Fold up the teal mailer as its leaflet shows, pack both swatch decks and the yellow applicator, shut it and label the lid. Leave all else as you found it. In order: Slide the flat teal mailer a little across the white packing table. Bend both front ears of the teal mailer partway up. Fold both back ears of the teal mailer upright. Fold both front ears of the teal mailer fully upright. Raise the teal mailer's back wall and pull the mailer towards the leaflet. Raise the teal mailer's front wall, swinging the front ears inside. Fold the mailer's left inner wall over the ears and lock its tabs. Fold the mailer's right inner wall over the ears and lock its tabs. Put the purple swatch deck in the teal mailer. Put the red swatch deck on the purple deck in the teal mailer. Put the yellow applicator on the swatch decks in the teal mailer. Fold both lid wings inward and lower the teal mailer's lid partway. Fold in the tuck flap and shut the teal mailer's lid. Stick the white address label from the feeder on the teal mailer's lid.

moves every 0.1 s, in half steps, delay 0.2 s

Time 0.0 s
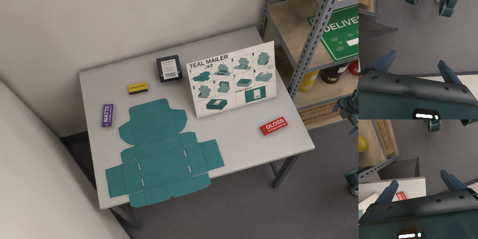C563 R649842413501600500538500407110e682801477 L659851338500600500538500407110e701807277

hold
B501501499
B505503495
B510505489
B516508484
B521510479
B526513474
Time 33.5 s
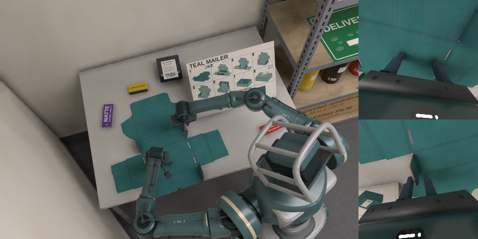C563 R474867429495599514405500470023e550799420 L445880381497599510405500470077e443811302

L502524499
hold
hold
hold
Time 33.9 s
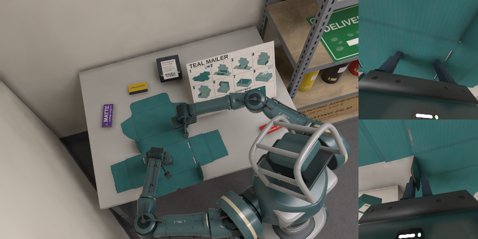C563 R474870429495599515405499470015e550801420 L445880381496599510405500470087e443811302

hold
R497502503
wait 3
R496502501500500500493
hold
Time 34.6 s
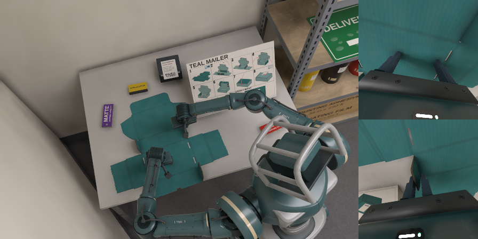C563 R474870429495599515405499470015e550801420 L445880381496599510405500470087e443811302

R498502501
R498502501499500498497
hold
R500502503500500500497
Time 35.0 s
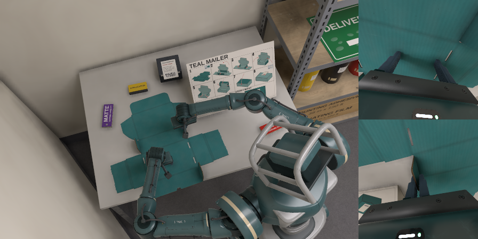C563 R474870429495599515405499470003e549801420 L445880381496599510405499470087e443811302

R502496493
R507486474500500497500 L502528499
R510480456 L500530500
R511480444 L500532500
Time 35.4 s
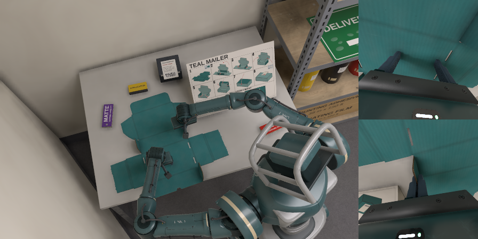C563 R474870428494599516405499470002e550801420 L445880381496599510405500470087e443811302

R511488441494500499500 L498534501
R511496434494502499500
R508506431494504499500
R505516431496510501500e489492486
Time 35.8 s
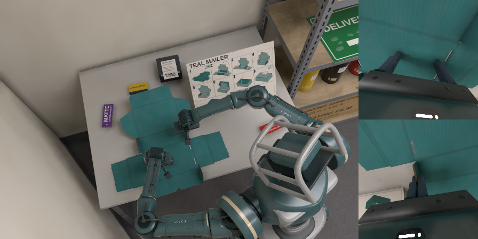C563 R478867420495598519404501472003e551796421 L445880381497600509404500472087e443811302

R501528432496514501500e486498480
R496538436495520504500
R491544448492524506500
R486550467491522508500
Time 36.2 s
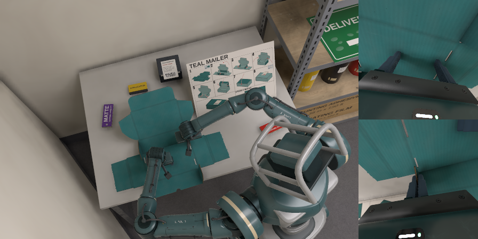C563 R480869408500597524402504482003e547793416 L445880381497599510404500472087e443811302

R485552481491518508500
R482554491492514509500
R484552500492508509500
R489548506
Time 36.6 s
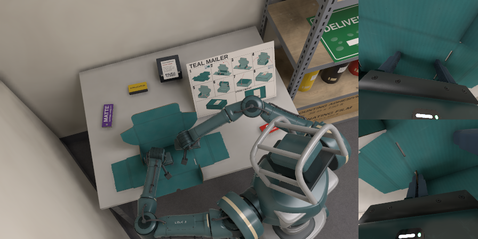C563 R480874403503597524400504495003e545797412 L445880381496599510404500471087e443811302

R494540508e504530507 Le501510502
R495534509
hold
hold
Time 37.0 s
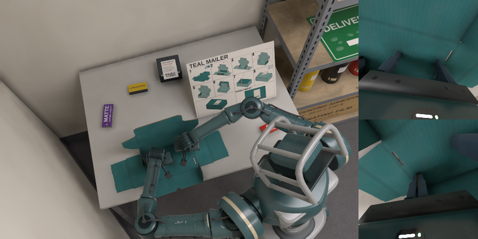C563 R478878403499598522400500498002e545801412 L445880381496599511405499470087e443811302

R498522510 L499520498
R499512511 L502510499
R508510519 L512506508
R524510529 L526508520e499496521
R547510542499502498500 L548508536
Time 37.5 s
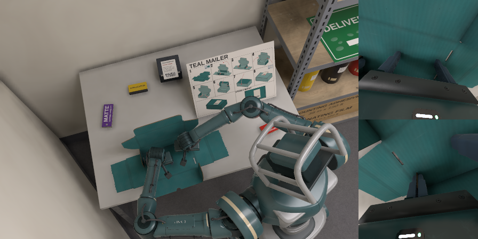C563 R478878403499598522400500497002e545800413 L445880381496599510405500470087e443811302

R564508553 L564508546
R574508558500504500500 L572508553500502500500
R576508562 L576508554
R576508562 L575508557500502500500
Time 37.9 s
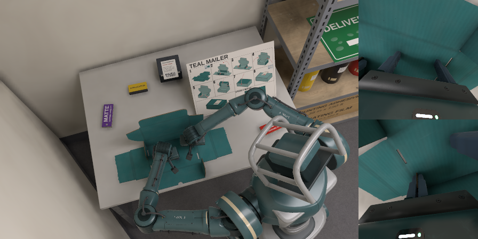C563 R487878410499598521400500497003e552797422 L454880388496599510405499470087e443812310

R576506562500504500500 L574508556e518508573
R566506555 L565508548e519504564
R555506545 L553508539
R535506531 L535508523
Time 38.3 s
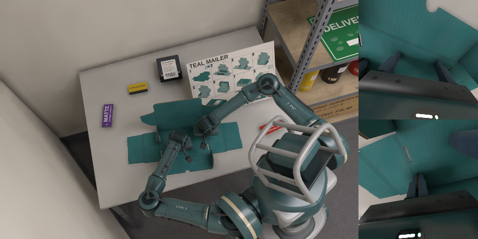C563 R503878422500598520400500498003e565793435 L470880400496599510404499471087e446814325

R520506518 L519508513
R510514510 L508508506499502498500
R505522506
hold
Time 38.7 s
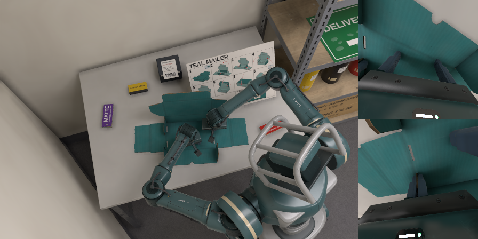C563 R511878428500598520400500499003e573791439 L478880406496599510404499471087e449814333

R503524503
hold
hold
L498494501500500500460
L494482502502502499460
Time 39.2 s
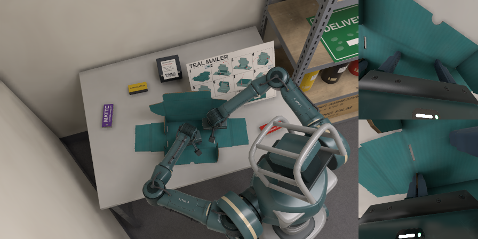C563 R511878428500598520400500499002e573792440 L478880406497599510404499472088e449814334

L465474505508506501460
L437476508513510503460
L421480511515514503462
L420482509517514502500
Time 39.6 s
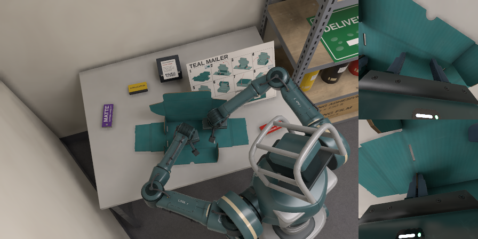C563 R511878428500598520400500499002e573792440 L474876406496599514403500475059e448813331

L422482502517514502500
L428482491518514503500
L448488468518514503500e486490423
L470494444515514503500
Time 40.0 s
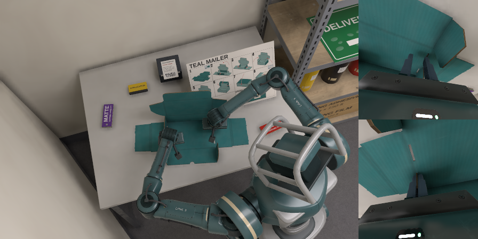C563 R511878428500598520400500499002e573792440 L457872407497597526401501485025e445812321

L489498429515512503500
L499500429514512501500
L500502453508508501500
hold
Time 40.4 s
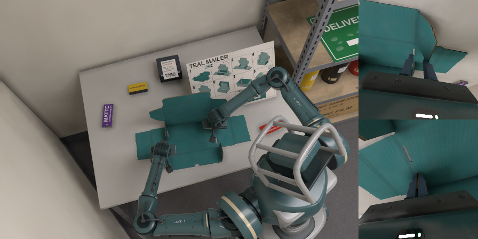C563 R511878428499598521400500497003e573792440 L452870393498592540400500497025e443810298

hold
hold
hold
L498502520499488498514
L500502538499478498500
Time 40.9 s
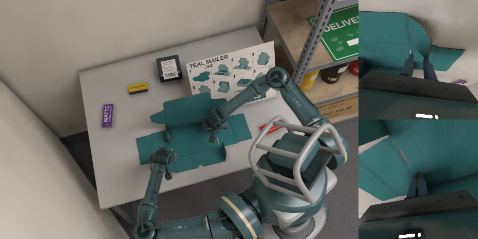C563 R511878428499598521400500497002e573792439 L451870391498591541400499498026e443810295

L514502543500476500500
L525502531500478500500
L521502516500486500500
hold
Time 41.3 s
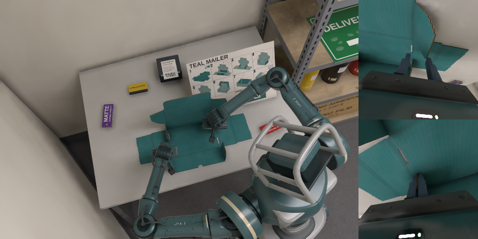C563 R511878428499598521400500497002e573792439 L453870397494591540401500486040e443811302

hold
hold
hold
hold
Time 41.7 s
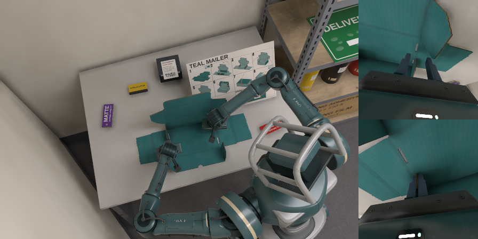C563 R511878428499598521400500497002e573792439 L455870398491591540402500479040e443812304

L500504503
hold
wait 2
L491502489
L486502473499500498500
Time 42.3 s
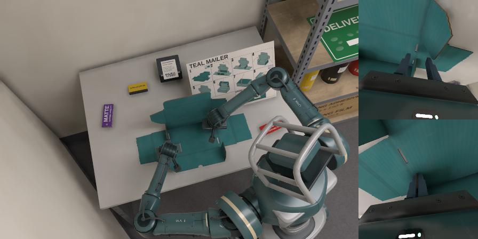C563 R511878428499598521400500498002e573792439 L455871399491591540402500480040e443812305

L493500454
L506500441
L515502439
L517502448
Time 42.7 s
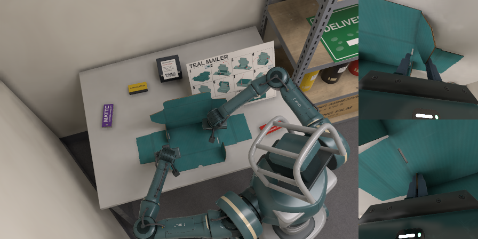C563 R511878428499598521400500498002e573792439 L454870391492591540402500480040e443811299

L523502468e504492473
L527502488e500492497
L517502499
hold
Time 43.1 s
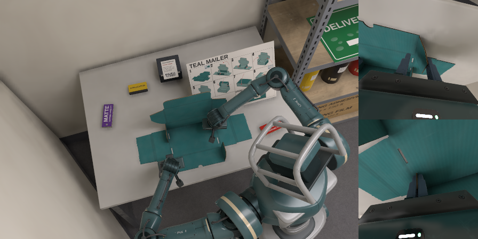C563 R511878428499598521400500498002e573792439 L459870381492591540402500480040e444810288

hold
hold
L500502503500500500492
hold
hold
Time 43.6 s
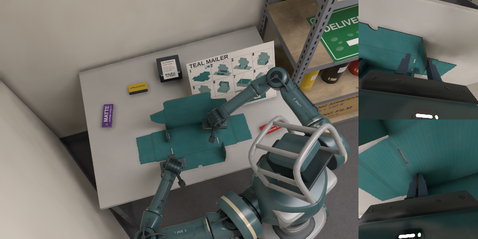C563 R511878428499598521400500498002e573792439 L460870381492591540402500480040e444809289

L500500503500500500492
hold
L498500501500500500492
L498502501
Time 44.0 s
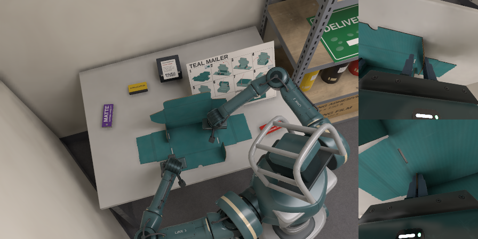C563 R511878428499598521400500498002e573792439 L460870381492591540402500480024e444809289

L498502501497500500493
hold
L500500503500500500497
hold
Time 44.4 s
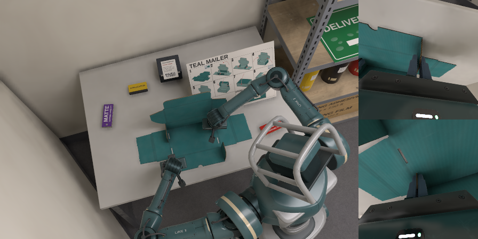C563 R511878428499598521400500498002e573792439 L460870381492592539402500480007e444809289

L498502501500500500497
hold
hold
R507518505 L504502502498500507500
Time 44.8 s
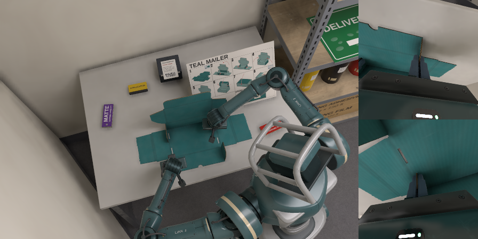C563 R511878428499598521400500498002e573792439 L460870381492591540402500479002e444809289

R505514503 L511504504495502522500
R505510503 L518504503493502532500
R504508505 L523506499493500532500
R504508505 L525506495493496532500
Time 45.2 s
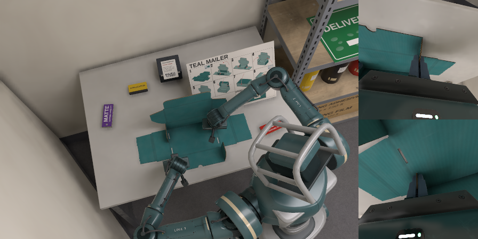C563 R511878428500598521400500498002e573791439 L461870382481591537403489480002e443810292

L525506493491496530500
L519506492496496517500
L511502488502494490500
R501510502 L504500486507494471500
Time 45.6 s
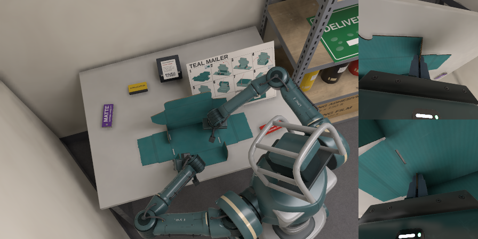C563 R511878428500598521400500499002e573791440 L467871381459586532409465477002e443813304

R501512502 L499500486508496465500
R501516502 L495500488508498465500
R501520502 L492502491509498467500
R501522502 L491502495505500475500
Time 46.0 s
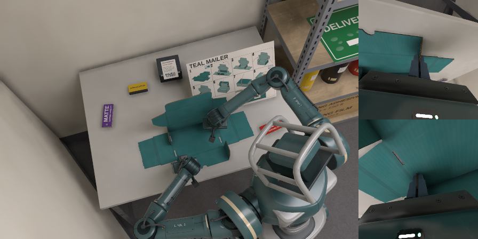C563 R511878428500598521400500499002e573791440 L467870379475590535405485472002e443812297

hold
L497502500500500497500
hold
hold
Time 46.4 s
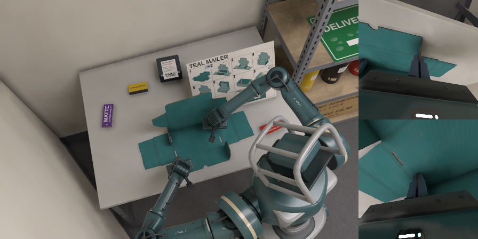C563 R511878428500598521400500499002e573792440 L466870378488591539404500471002e444811288

R503524503 L497496518490502498500
R503528503 L494492536481502495500
L488490549476502493500
R502528499 L489492553477500491500e493488580
L490496554481496490500
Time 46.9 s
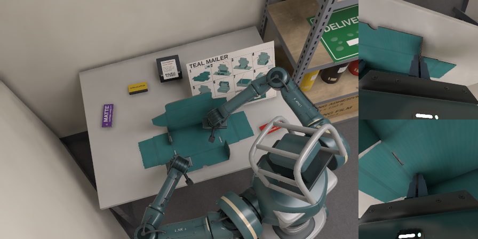C563 R511879429500598521400500500002e573792440 L465869380489594531404498472002e443810294

L492504556484496490500
L493512558485496489500
L494522559485496489500
L493536558484496490500
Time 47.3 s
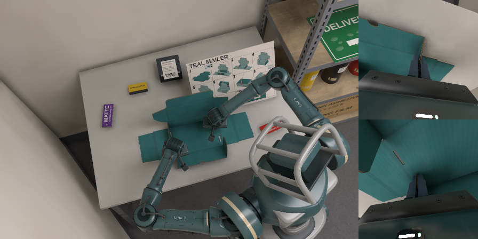C563 R512879430501598522400500502003e574792440 L462867389494599510404497473004e443808315

R495526488498492501500 L495548551483498488500
R495526488503492500500 L499560534484496490500
R495524488511494501500 L504568515486496493500
R495524488521494501500 L507576499489496493500
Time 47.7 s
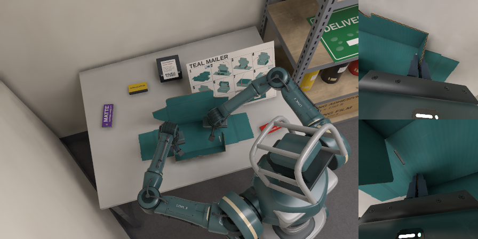C563 R512879430501598522400501502003e573792440 L460869398499600497404498474004e446809327

R495522488528494500500 L504570499
R495524488533494499500 L505556496499496498500
R498526488530496499500 L505538496
R498526488520498499500
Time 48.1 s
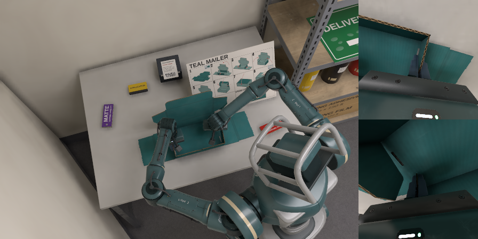C563 R512879430500594534400500501003e570790437 L460877401502599489404499473003e448813333

L505530496
hold
hold
R498526488498500501500e489506493 L504530499499500498500
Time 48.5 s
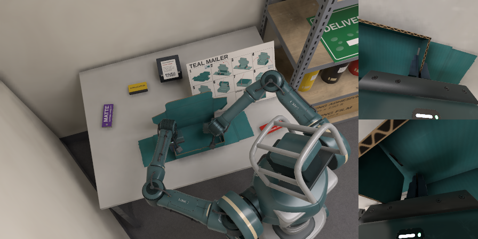C563 R511879430500591542400501499003e567789435 L460878400502599490404499473002e448813333

R498524488486500501500 L503530503
R500524490477500501500 L501530507502502499500
R500522490479498499500 L502528509
R498524491492498499500 L501524507
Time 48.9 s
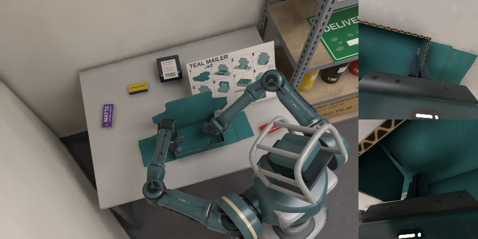C563 R511879429500593537400500500003e568789436 L460879401503599488403499474003e449814334

R498524491506498501500
R498524491518498500500
R498526491526498500500
R498526491521498501500
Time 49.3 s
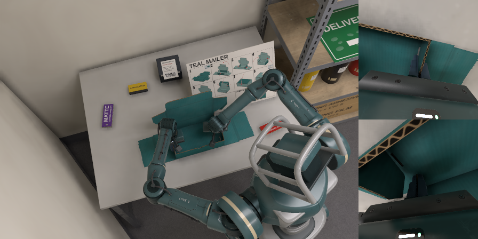C563 R511879429500592538400500500003e568789435 L460879401502599488403499475002e449814335

R498528491510496500500
hold
hold
L501510504503500500540
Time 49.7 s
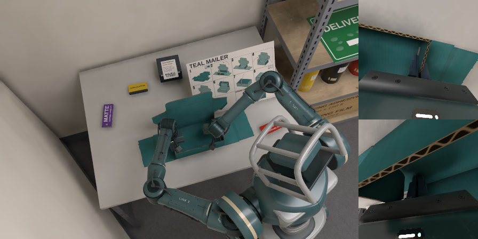C563 R511879430500589545400500500002e565788434 L460879401502599488403499475002e449814335

L501498504504500499540
R500528490 L500458503506498498539
L495414504510498497500e486460480
L488398505510500497500e487452477
L475406505509500495500e489456480
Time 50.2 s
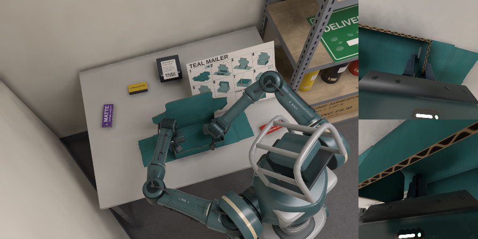C563 R511879430500589545400500500002e565788434 L460876402503599490403500475022e449813334

L444438510509498495500
L413474514509498495500
L398502511508500494500
L398522501505500496500
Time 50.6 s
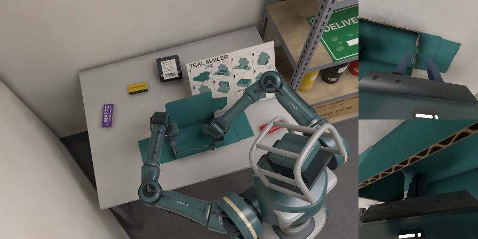C563 R511879429500589545400500500002e565788434 L454857403506600498403505475043e446804329

L400538491
L410552485501500502500
L430572485
L451582488e505526509
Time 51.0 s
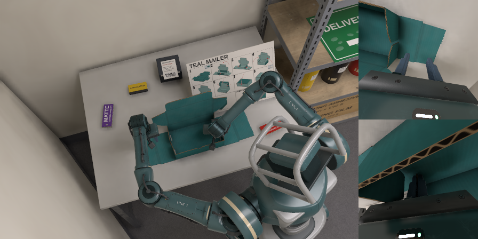C563 R511879429500589545400500500002e565788434 L431861402509600501404509474043e447807330

L475558495
L490524500
hold
hold
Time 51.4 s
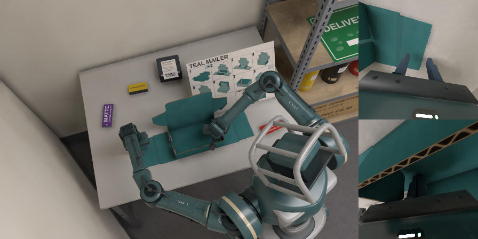C563 R511879429500589545400500500002e565788434 L422874400508600502404509475043e447811331

L502526499
L502548496502500499500
L506544498
L507522502
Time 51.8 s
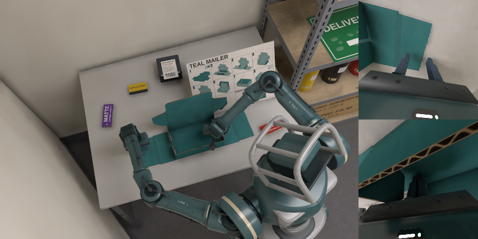C563 R511879429500589545400500500002e565788434 L422875400508600502404508475043e447812331

L514508504
L519506505
L517498504
L509488505
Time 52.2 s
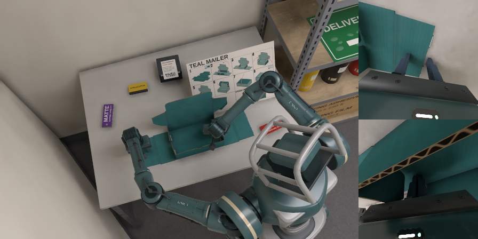C563 R511879429500589545400500500002e565788434 L424880400508600502404508475044e447814330

L512474505501500494500
L516464507502500493500
L522462508501502492500
L529462510501502492500
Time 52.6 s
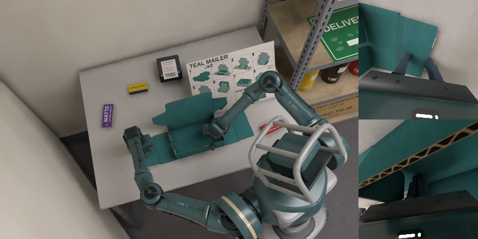C563 R511879429500589545400500500002e565788434 L425876400508600503404508474045e447813329

L539462512
L545466514
L552474517
L558484517e500488503
